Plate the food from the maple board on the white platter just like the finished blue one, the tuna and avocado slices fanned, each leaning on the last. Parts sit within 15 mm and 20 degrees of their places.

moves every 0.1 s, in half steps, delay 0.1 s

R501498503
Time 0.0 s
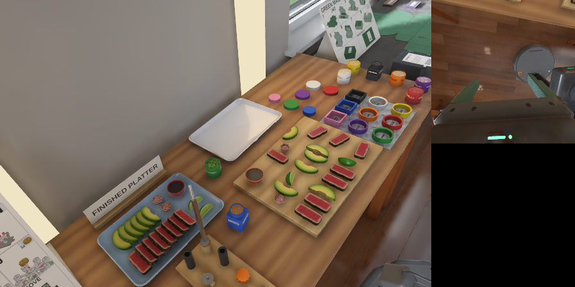C542 R559620270500600500548500588110e626515314

B502500494
R502500501 B507500479
B513501461
B517501450
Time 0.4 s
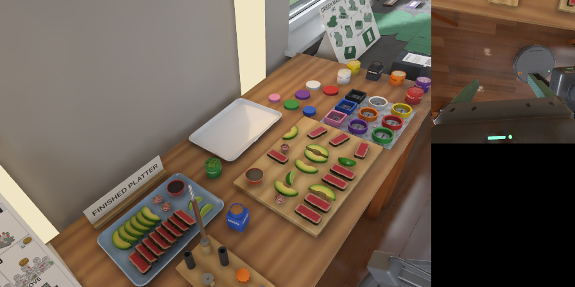C542 R554620277500600500553500585110e623515318

B517500449
B514500458
B508500475
R503498499
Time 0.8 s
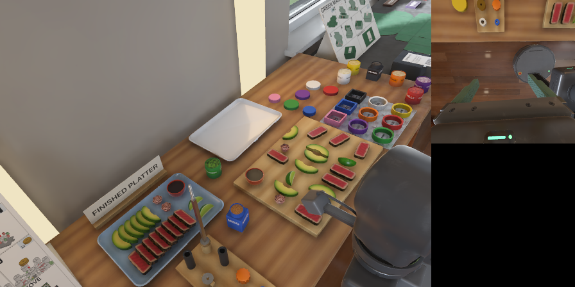C542 R542620294500600500563500578110e616515326

hold
hold
hold
hold
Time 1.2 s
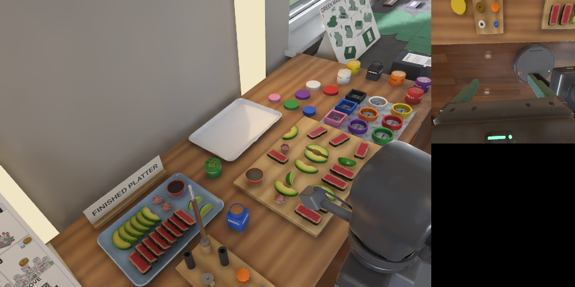C542 R543620294500600500563500578110e616515325

R501508519500502500467
R502520538500508500500
R503534561500526500500
R502546579500546500500
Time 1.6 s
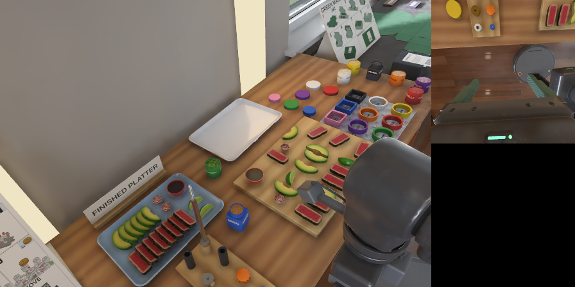C542 R543623299500600500567500574110e616515326

R503552591500564500500
R504556596500578500500
R505556599502584501500
R503556598502584501500
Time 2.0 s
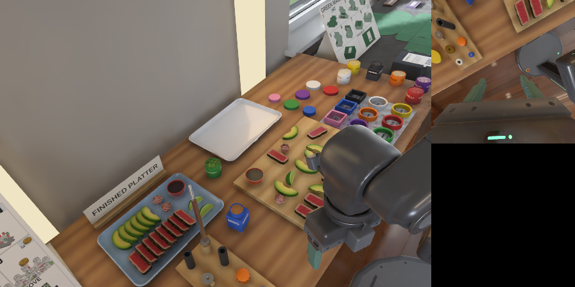C542 R543637321500600500597500524077e610516331

R503556598502582501500
R505558599502582501500
R503558598502584501500
R503556595500580500500
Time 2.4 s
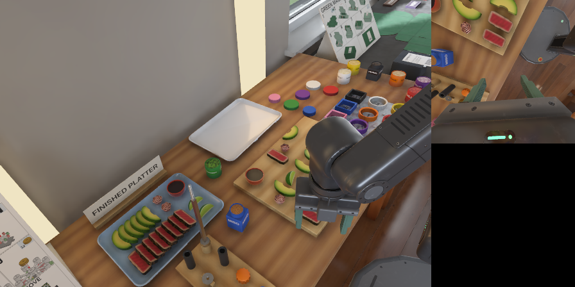C542 R544648340500600500595500470077e604518335

R504552584499564502500
R504546573502544501500
R502536554502524501500
R501526535502510501500
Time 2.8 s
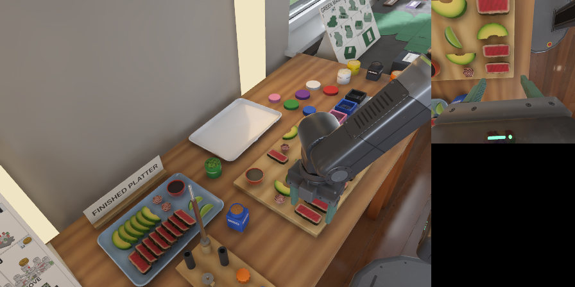C542 R544660358500600500573500432077e591523343

R504512518
hold
hold
hold
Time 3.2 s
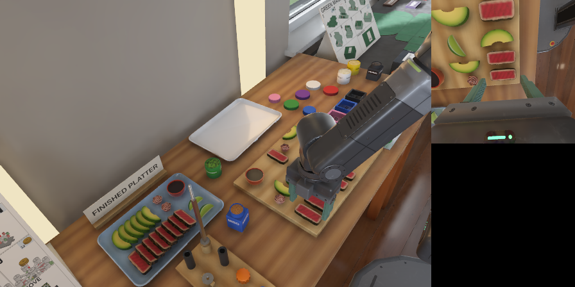C542 R544662360500600500572500431077e589524344

hold
hold
hold
R503498499
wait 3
R503518504
R504538505500500500497
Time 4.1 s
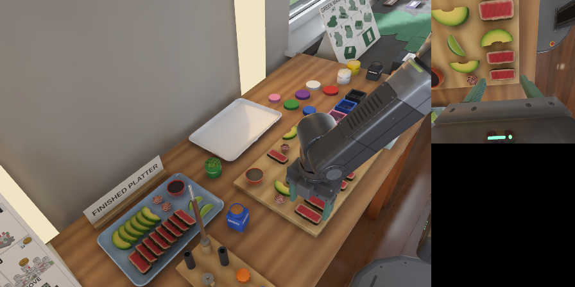C542 R544662360500600500573500431077e590524344

R503538504
R502524501
R504510502
hold
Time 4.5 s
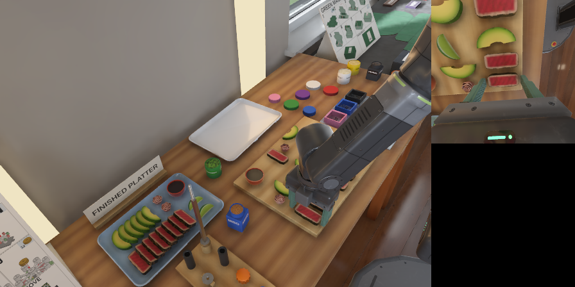C542 R544669361500600500573500431074e583528344

R502500501499500502497
hold
R503498499500500500497
R503498499
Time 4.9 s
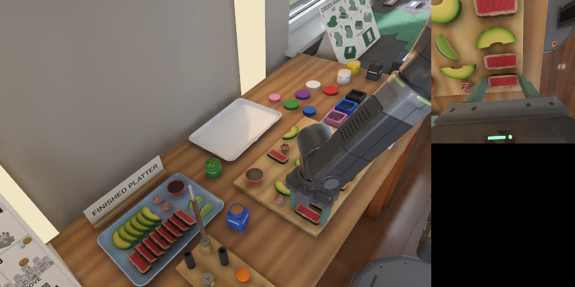C542 R544669361500600500573500431068e583528345

R502498501500500500497
hold
hold
R502480501
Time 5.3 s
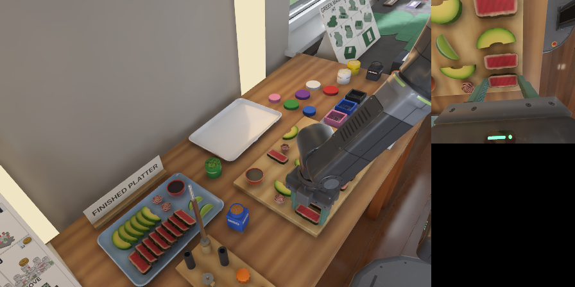C542 R544669361500600500573500431066e583528344

R498460504500500500497
R482450529500500500496
R462454557500500500508
R444470581
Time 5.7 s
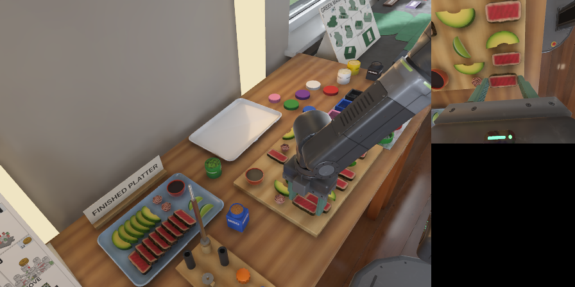C542 R540660367500600500573500431064e588525348

R435490594
R430498599500498500508
R430500599
R432498599
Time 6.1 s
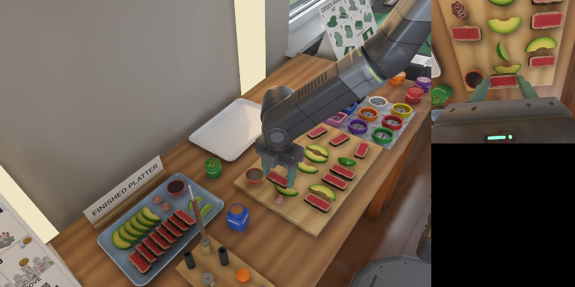C542 R527659385500600499573499432065e582529356

R432498599502498501500
R433498598
R433500598
R432506595
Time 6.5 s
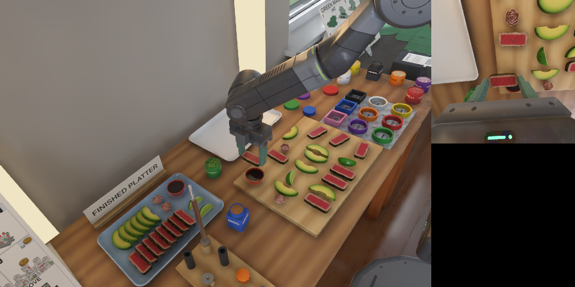C542 R509659409501600500574499433064e570542370

R436512592
R445516579502498501500
R456520565
R469518544
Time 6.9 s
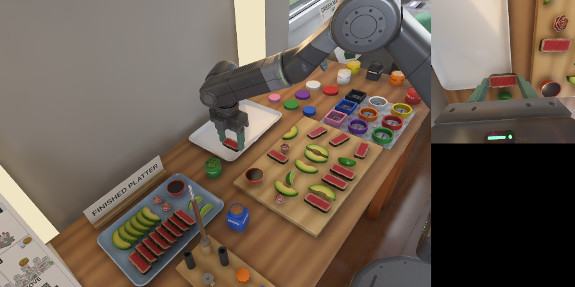C542 R498662425501600500574499433064e563553378

R481514531
R492506514
R498500504
hold
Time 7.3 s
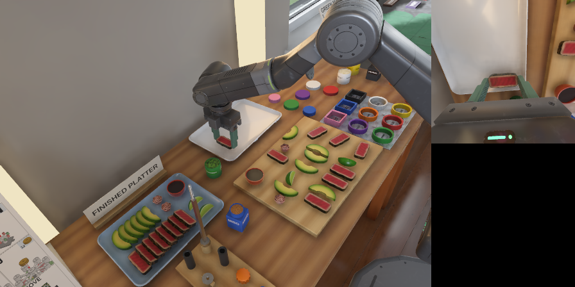C542 R494665431500600500574500433064e559561383

hold
R501514498
R500528496499500502500
R500530496
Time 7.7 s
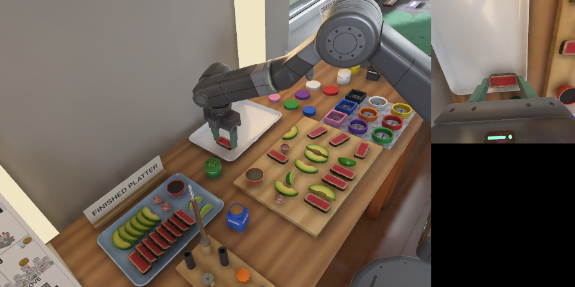C542 R494668431500600500574500433064e559563383

R501522498
R503514499
R503506499500500500510
R503502499500500500509
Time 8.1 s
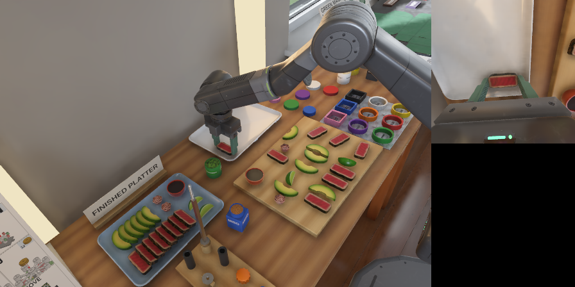C542 R493671431500600500574500433064e558564383

hold
hold
R503494499
R503480499
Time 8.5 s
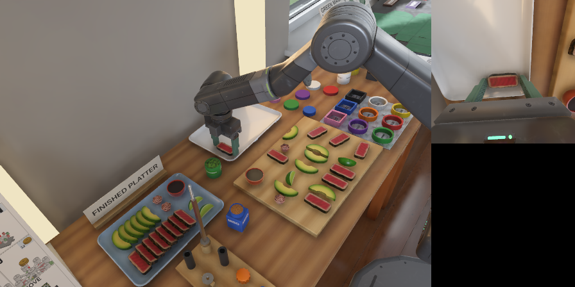C542 R494671431500600500574500433073e558564383

R505462498
R524446490
R545444481500500500504
R566458470
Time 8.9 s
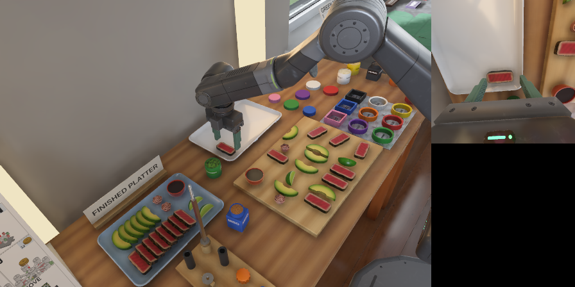C542 R498662428500600500574500433073e563555381

R582480463500502500500
R588492459
R594496458
R600498455
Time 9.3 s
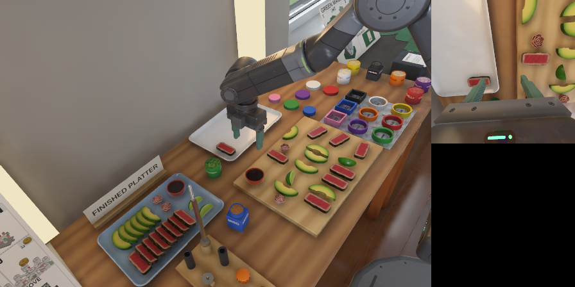C542 R514659421499600500574501433077e571544377

R604498452498502499500
R607498451
R607500451501502498500
R607500451501502498500
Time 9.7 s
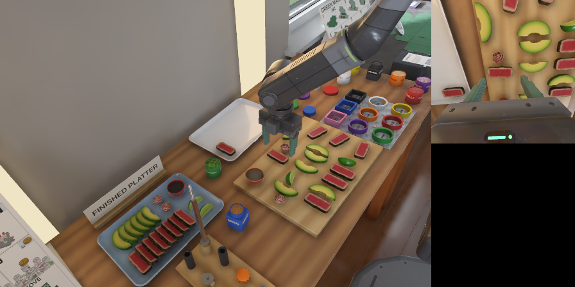C542 R540659410500600500573500432077e586530371

R607500451500502500500
R606502453
R603504454498502499500
R591508459
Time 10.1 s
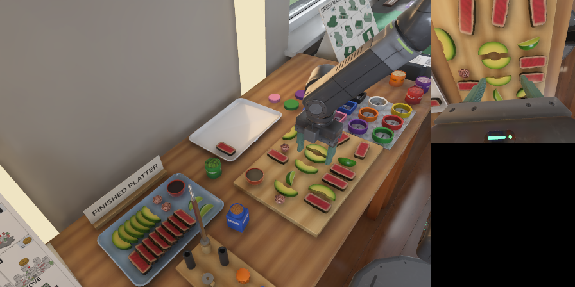C542 R559660401499600500572501431077e595524367

R577512464
R556512473
R537508482
R519504490
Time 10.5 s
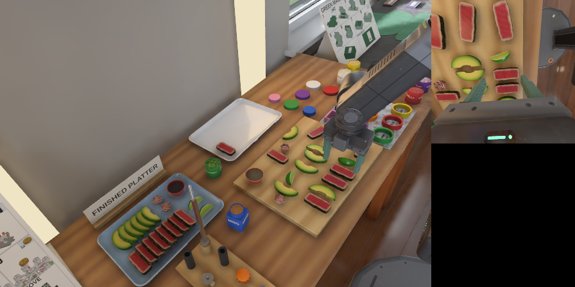C542 R574662394499600500572500430077e601520364

R506502497
hold
hold
R501518503500500500497
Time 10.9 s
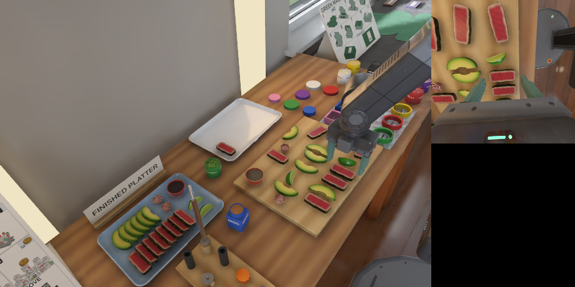C542 R576663393500600500572500431077e601520364

R501536503501500498496
R500534500
R500522500502500501500
R503510499501500503497
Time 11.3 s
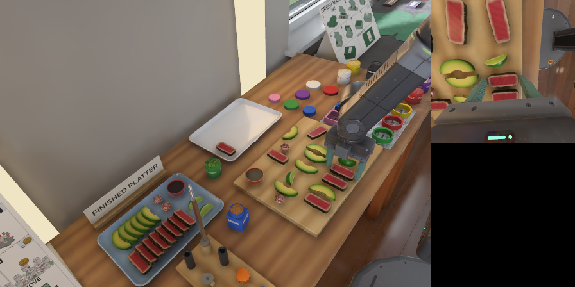C542 R575669394501600500572500431073e595523366

R503502499
R500500500500500500497
hold
R500500500500500500497
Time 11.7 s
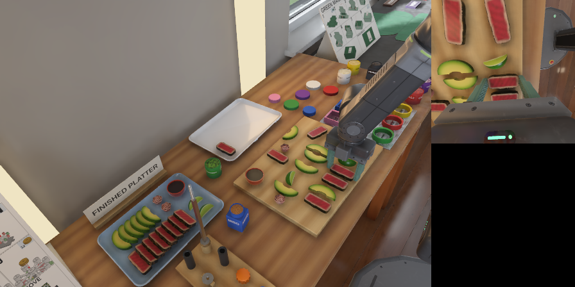C542 R575670394500600500572500431068e594524367

hold
hold
R503496499
R501478498
R496460503500500500497
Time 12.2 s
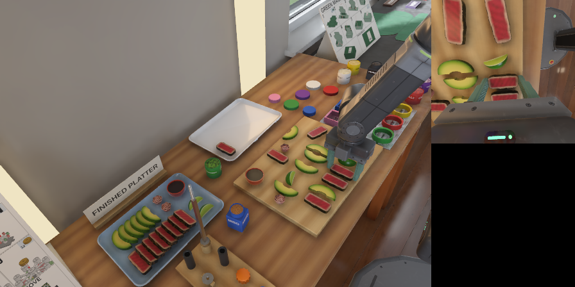C542 R576669394500600500572500431066e596523366

R468452517498500504496
R436456533494500506508
R410472549489498508500
R396490557484498512500
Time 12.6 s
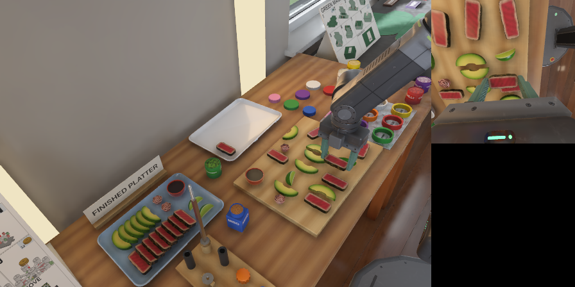C542 R566660399497600497572500431064e599522367

R389498560482498515508
R389498560483498518500
R389498560483498518500
R392500560484498516508
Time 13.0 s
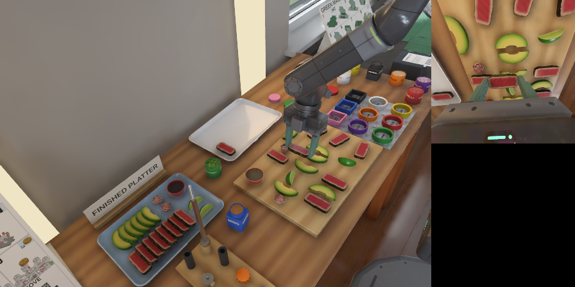C542 R545659410488598486573499432065e591528376

R393500558484500516500
R396500557484500516500
R400502554484498516500
R404508550487498516500
